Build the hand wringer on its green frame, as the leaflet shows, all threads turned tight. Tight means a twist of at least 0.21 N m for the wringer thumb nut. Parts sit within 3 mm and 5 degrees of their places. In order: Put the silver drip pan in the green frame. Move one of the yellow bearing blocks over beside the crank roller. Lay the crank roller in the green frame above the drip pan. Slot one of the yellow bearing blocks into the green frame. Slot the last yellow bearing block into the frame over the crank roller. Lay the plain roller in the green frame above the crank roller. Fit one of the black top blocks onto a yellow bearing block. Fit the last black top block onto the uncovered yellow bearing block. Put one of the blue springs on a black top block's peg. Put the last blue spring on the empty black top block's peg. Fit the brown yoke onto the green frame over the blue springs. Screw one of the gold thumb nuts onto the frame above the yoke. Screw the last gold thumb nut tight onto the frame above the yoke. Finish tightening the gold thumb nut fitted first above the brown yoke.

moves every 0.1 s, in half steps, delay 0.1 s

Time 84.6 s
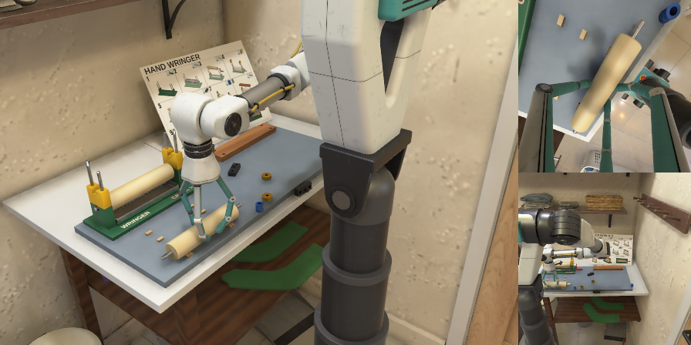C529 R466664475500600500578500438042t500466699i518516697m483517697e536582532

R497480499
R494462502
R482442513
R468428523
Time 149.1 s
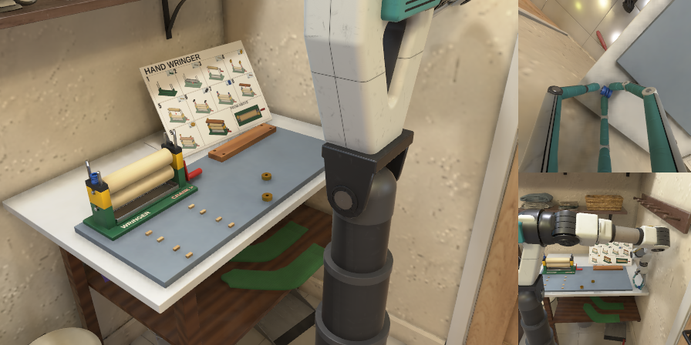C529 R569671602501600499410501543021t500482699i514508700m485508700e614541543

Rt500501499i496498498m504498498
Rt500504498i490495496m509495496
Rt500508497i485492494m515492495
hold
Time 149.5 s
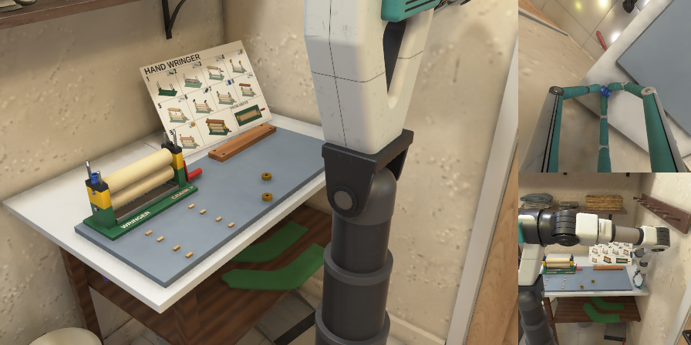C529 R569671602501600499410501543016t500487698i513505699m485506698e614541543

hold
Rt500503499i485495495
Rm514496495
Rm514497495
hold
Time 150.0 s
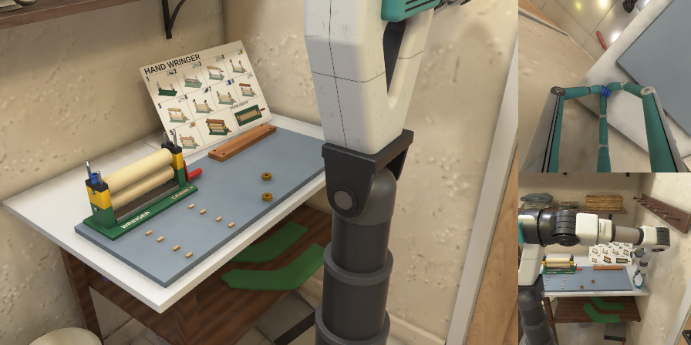C529 R569671602501600499410501543013t500489697i513504699m486505699e614541543

hold
R498482494502498499500
R495468491i484496495
R485462482505494496500
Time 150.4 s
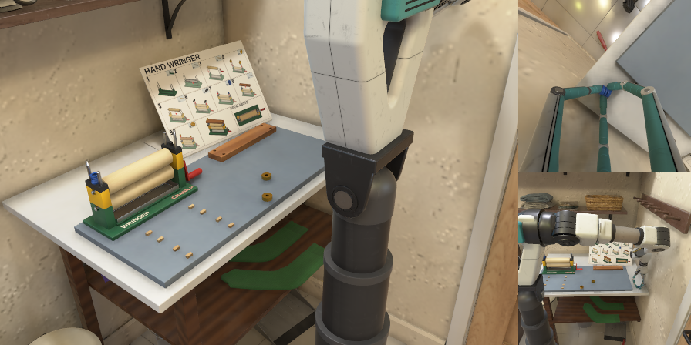C529 R569670602501600500410501543013t500489697i513504699m486505698e614541543

R475466473508488493500
R456474457513480489500m515498495
R438482445516474485500
R425486432518470480500i484497495
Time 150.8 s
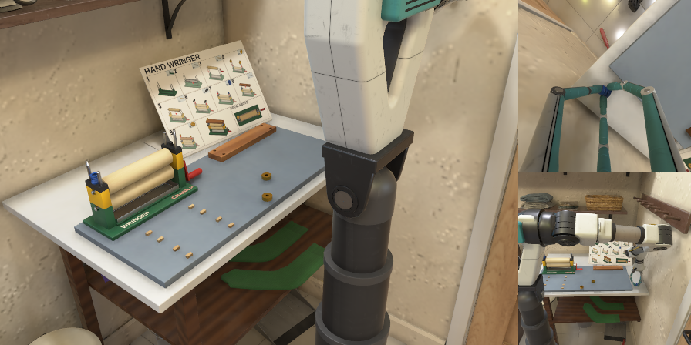C529 R564665598505600505407503536013t500489697i513505699m486505699e616538542

R416488425521466477500
R412488422520464475500
R412488422520464475500
R412488422520466473500m516498495
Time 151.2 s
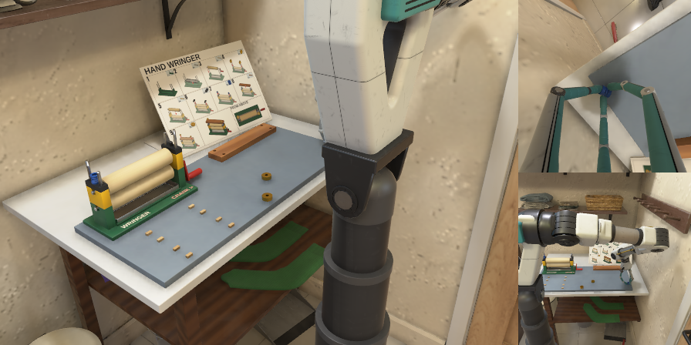C529 R551663587516597518402513518013t500490697i513505699m486505699e613542543

R412488422519466471500e425558518
R411490425518466469500
R411490425516466468500t500502499m515498495
R412490422515468466500i484497494
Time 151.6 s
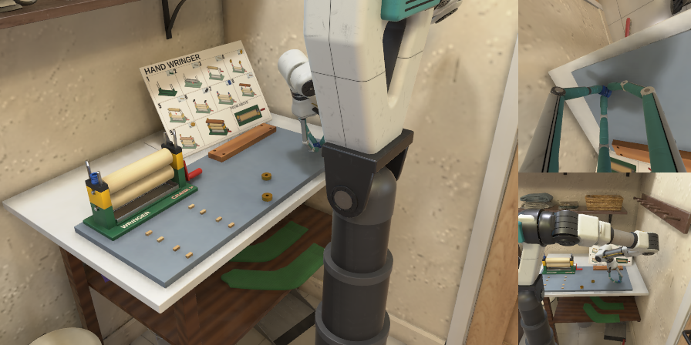C529 R537661575527591533404528500013t500490697i513505699m487506699e601552546

R414490422514468465500
R413490424514470465500t500501500m515497495
R413490424514470463500i483498495e369562488
R413490424511472462500e362556482
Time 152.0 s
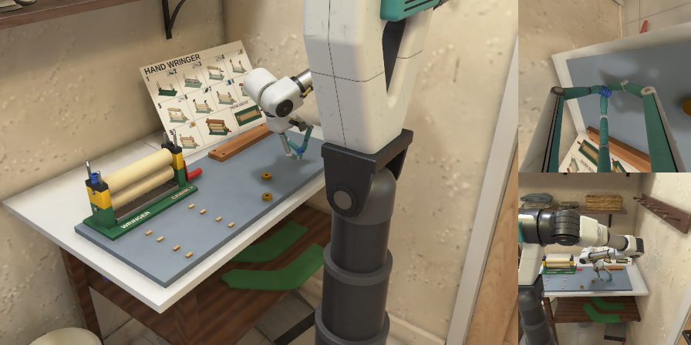C529 R523659564537581545413547486013t500489697i513505699m487506699e582564547

R414490422510472460500e355542479
R414492422510474460500e341520476
R414494422510474460500e323490474
R414496426509476458500e307468465
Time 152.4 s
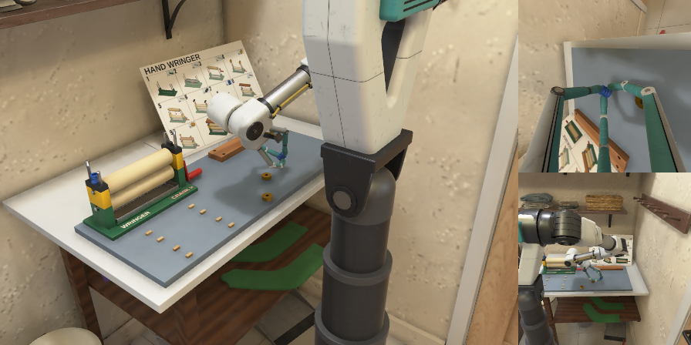C529 R510658552546568556429567477013t500489697i513506699m487506699e557572544

R414498428508478459500m516498495e305460449
R415502430507480457500t500501500e312468424
R417506429507480457500e330482403
R422512431505482457500e352498388
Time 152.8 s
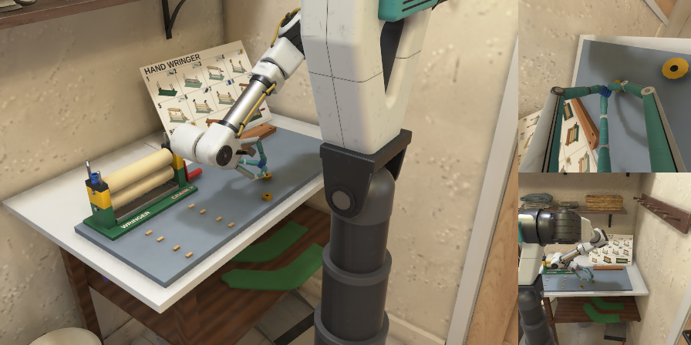C529 R496657540553553566452583472013t500489697i513506699m487506699e524568535

R428514436505486462500e383510384
R445516451502490471500e418518403
R463516465502494482500e451520429
R482510481501496491500
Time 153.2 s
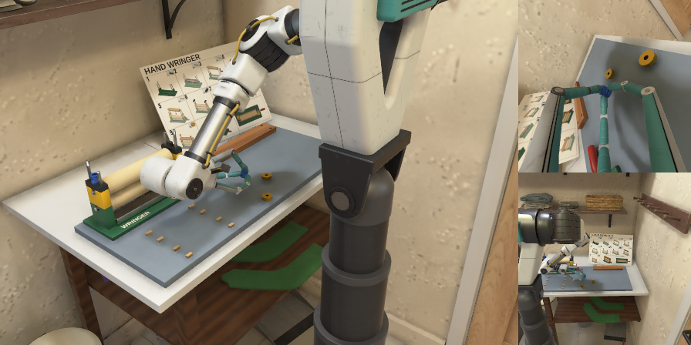C529 R485659532558540571471592472013t500489697i513506699m487506699e502569516

R492504490
hold
Rt501500500
hold
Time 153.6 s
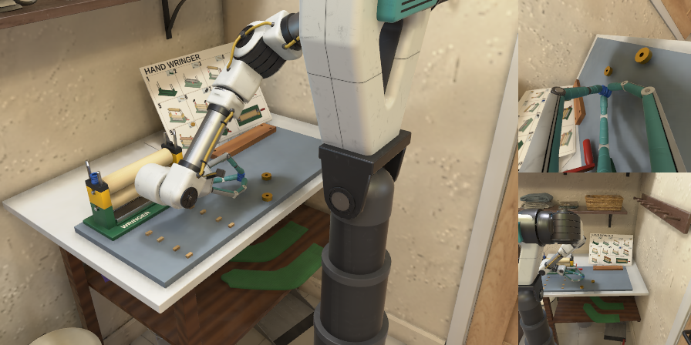C529 R483660530558537572476593472014t500489697i513506699m487506699e499570511

hold
hold
R501500497496500501500
R501500497495500504500
R501500497491500505500
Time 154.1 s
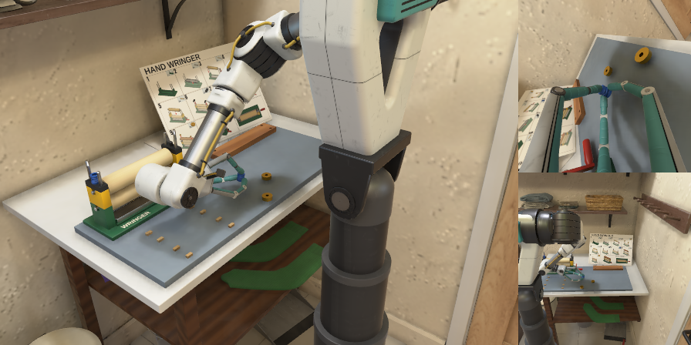C529 R483660530558538572475593471014t500489698i513506699m487506699e499570512

R501500497491500505500
R500500500491500505500
R499500498491500505500
R499500498492500507500
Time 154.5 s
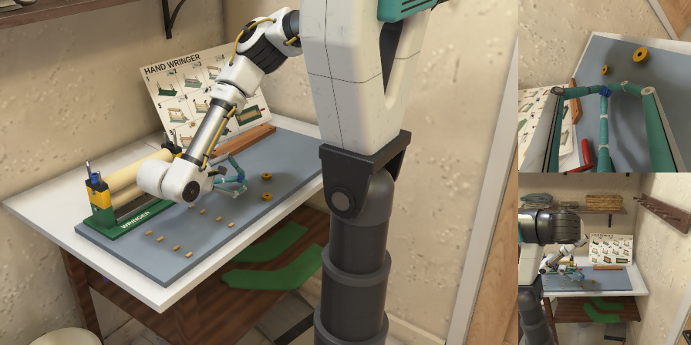C529 R483661530556543570473590467014t500489698i513506699m487506699e501569514

R502500499492500507500
R502500499492500507500i482498494
R501500497491500505500
R501500497491500505500t501500500
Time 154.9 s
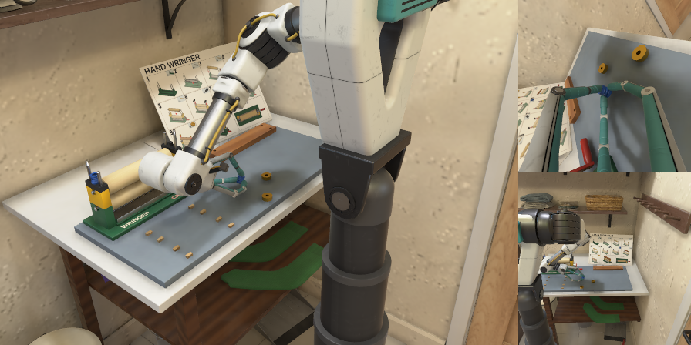C529 R483662530555548569470588463014t500489698i513506699m487506699e502567518

R502500499491500505500
R502500499490500506500
R502500499491500505500t500504498i486494495m513495495
R502502499491500505500
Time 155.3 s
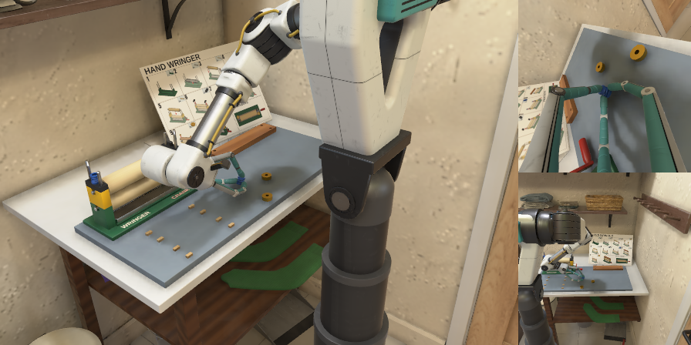C529 R483663530553553566467585458014t500489698i513506699m487506699e504565521

R501504497493500505500
R501506497495500504500i485495495
R501508497
R501508497
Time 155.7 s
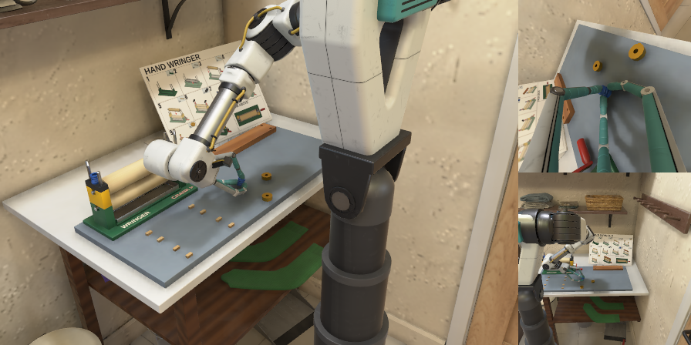C529 R483664530551559563464581454013t500490697i513505699m487505698e506565523

Ri485496495m514496496
hold
hold
hold
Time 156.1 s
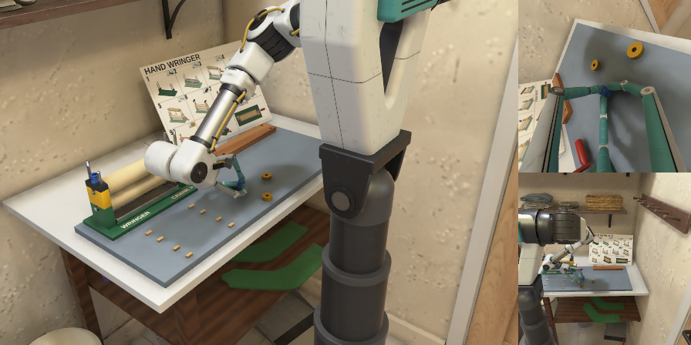C529 R483666530551559563464581454013t500490697i513505699m486505699e506565523

Rt500501500i492498498m507498498
Rt500501500i500500501m501500500
Rt500499500i501501500m499501500
Rt500498500i501501500m499501500
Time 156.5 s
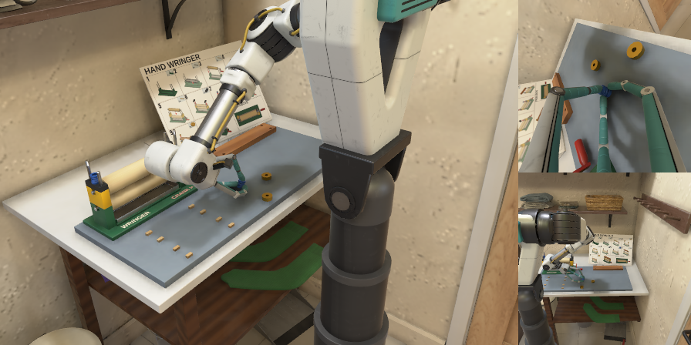C529 R483666530551559563464581454014t500490697i514505700m486505699e506565523

Rt500497500i501501499m499501500
Rt500499500
hold
Ri501501500
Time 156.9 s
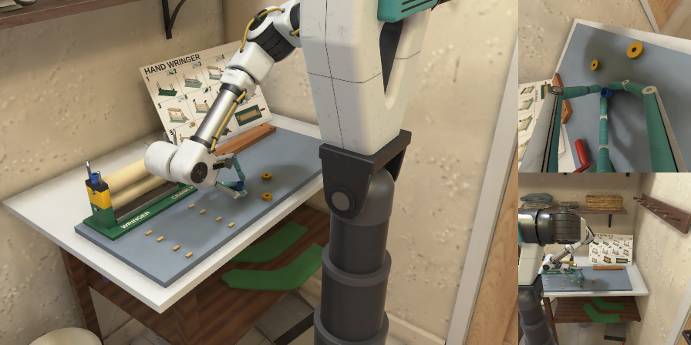C529 R483666530551559563464581454018t500487697i516506699m484506699e506565523

Rt500497501i501502500m499502500
Rt500495502
Rt500495502i500502500m499502500
hold
R499496496m500501500
R495492491t500499500
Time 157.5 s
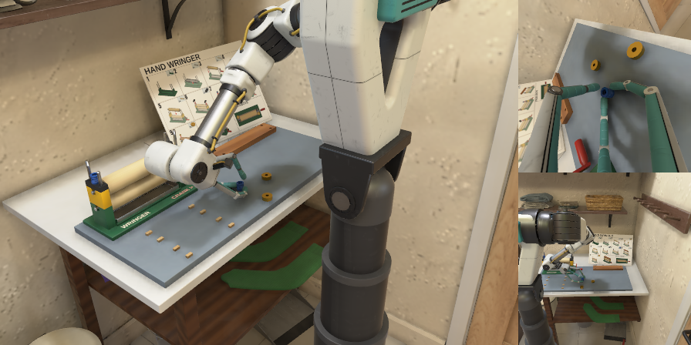C529 R483666530551559563464581454024t500482699i516509699m483508699e506565523

R491488487
R489484483
R488482481
R484476476
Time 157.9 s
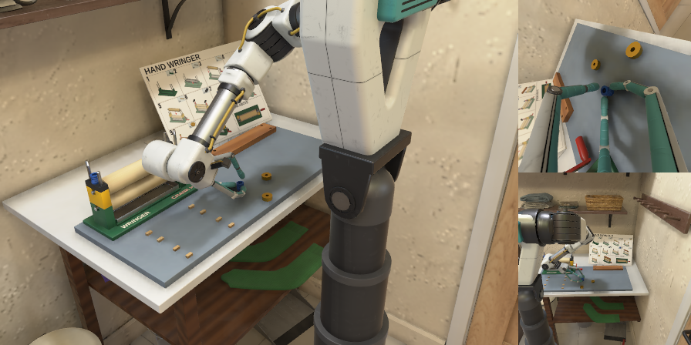C529 R482664528551559563464581453025t500481699i516509699m483509699e506565522

R481470473t500496500i503502500m497502500
R482468477499500503500i504503500m496503500
R491470487497500503500t500496500m497502500
R499474496496500506500e505474519
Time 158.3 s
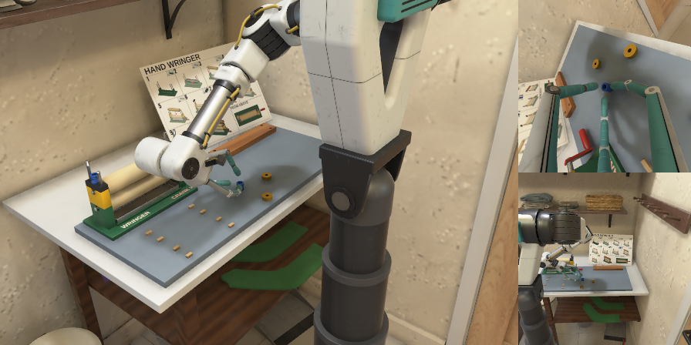C529 R479660524550559563463580453031t500478699i519511699m481511699e504563521

R502480499494502507500
R503482503490502512500
R507484506486504518500
R510486509478506526500
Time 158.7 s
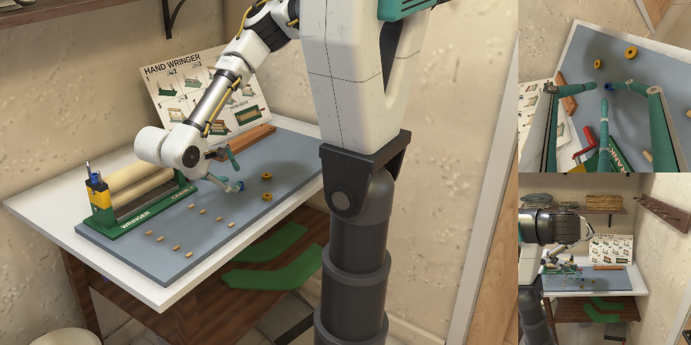C529 R478657524548564560460577451034t500476699i520512699m480512699e505559525

R513488512471508530500
R513490512468510534500
R511490513469510536500
R513492512469510536500
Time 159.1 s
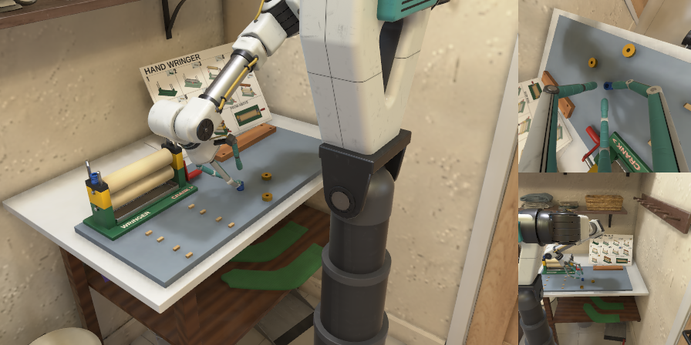C529 R479656525540577550448564443034t500476699i520512699m480512699e517554537

R512492515466510534500
R512492515465512533500
R514492514465512533500
R514494514465512533500e619480538
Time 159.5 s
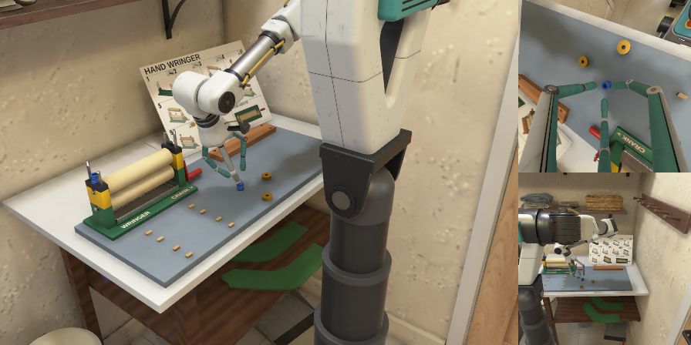C529 R481657527525591532434541437034t500476699i520512699m480512699e535550547

R514494514465512533500
R512498515468510527500
R511502511474508523500
R507510506482506515500
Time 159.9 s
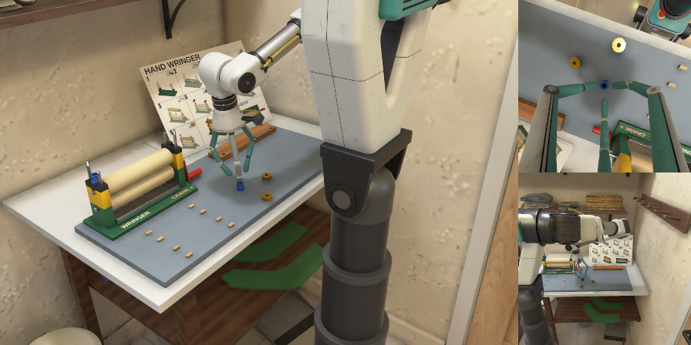C529 R482657528507599509424511437034t500476699i520512699m480512699e554548553

R503514501488504509500
R500512500493502505500
R502508499
hold
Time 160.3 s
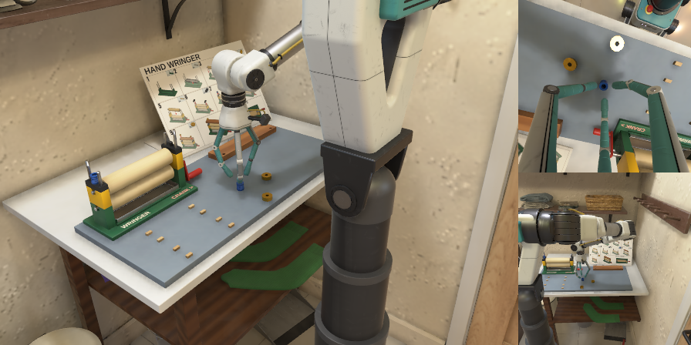C529 R482658529501600501421501438034t500476699i520512699m480512699e561548553

R501500497
hold
hold
hold
R503508497
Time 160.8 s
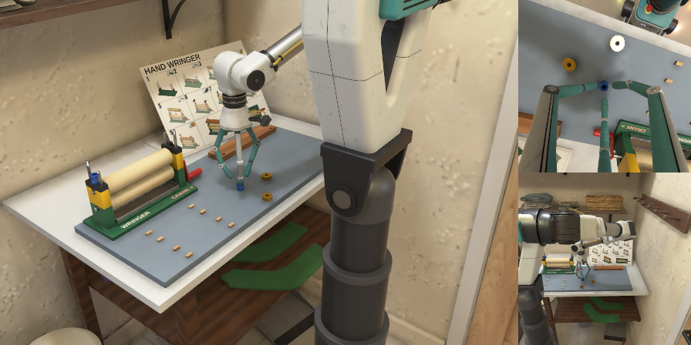C529 R482659529500600500421500438034t500476699i520512699m480512699e562548553

R505520496
R505528496
R501528497
R500518500503500501500
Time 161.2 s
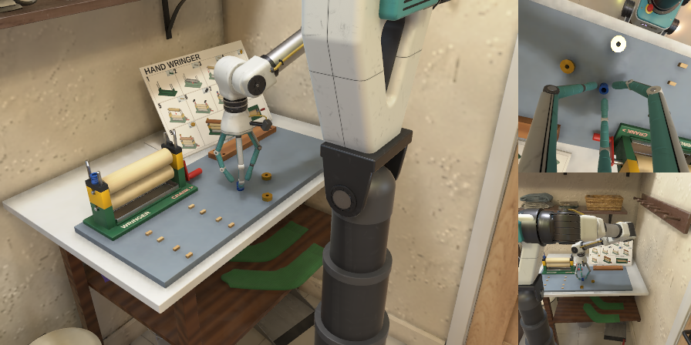C529 R483662529500600500421500438034t500476699i520512699m480512699e562550553

hold
hold
hold
R500498496
Rt500504500i496497500m505498500
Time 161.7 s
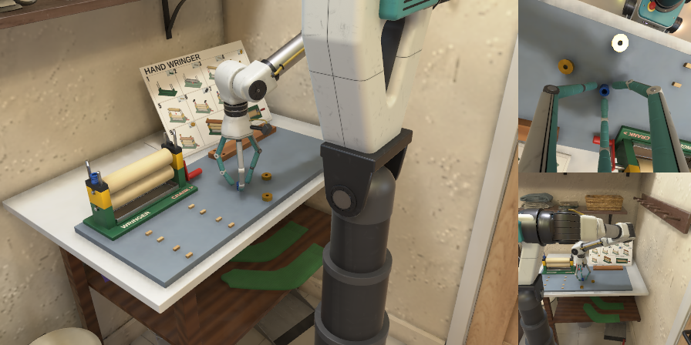C529 R483665529500600501421500438034t500476699i520512699m480512699e561551552

Rt500510500i491495500m509495500
R501498497t500511500i491494500m510494500
Rt500501500i499499500m502499500
Rt500504498i494496497m507496497
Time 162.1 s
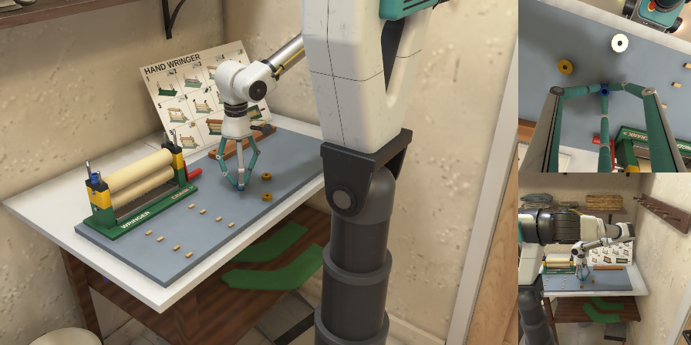C529 R483665529500600501421500438017t500485699i513507699m487507700e561551552

Rt500508497i488494495m512493495
Rt500510497i487493495m513492495
hold
hold
